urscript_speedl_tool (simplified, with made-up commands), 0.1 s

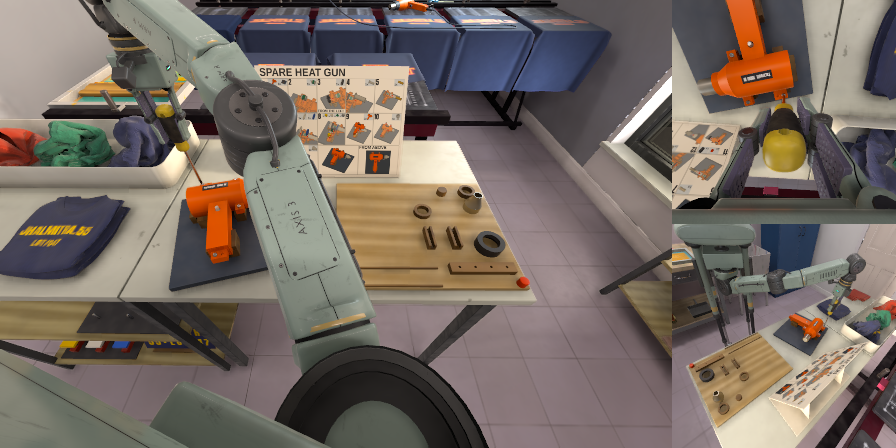R -349 306 517, 0 100 -8, -100 0 -6, 30. Base. Head 20 50. Camera 536, 0 77 64, 100 0 0

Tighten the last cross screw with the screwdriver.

speedl(in_tool([-0.010, 0.001, 0.013, 0.00, 0.00, 0.00]), a=5)
rq_move(209)
set_base([0.000, 0.000, 0.00])
set_head([0.00, 0.00])
